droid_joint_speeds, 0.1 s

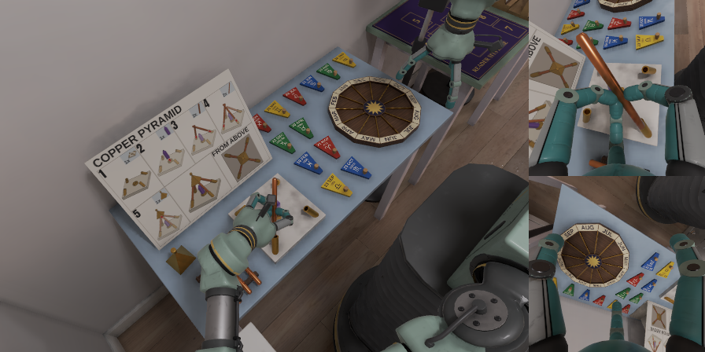R joints 112 57 -94 120 -113 119 113, 401 -273 246, 0 0 -100, 0 100 0, 142, tips 0 -82 147, 71 41 147, -71 41 147. L joints 57 72 -67 114 -80 48 -135, 467 222 127, 29 -75 -59, -85 -48 19, 6, tips 0 18 133, 6 -4 132, -6 -4 132. Torso joints 297. Base. Camera 164 454 876, 43 -32 -84, -67 -74 -7

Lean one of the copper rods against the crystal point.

[0.00, 0.00, 0.00, 0.00, 0.00, 0.00, 0.00, 0.00, 0.000, 0.000, 0.000, 0.000, 0.000, 0.000, 0.000, 0.000, 0.000, -0.15, -0.11, 0.04, -0.13, 0.19, -0.10, -0.24, 1.00, 0.000, 0.000, 0.000, 0.000, 0.000, 0.000, 0.000, 0.000, 0.000, 0.000, 0.000, 0.000, 0.00]
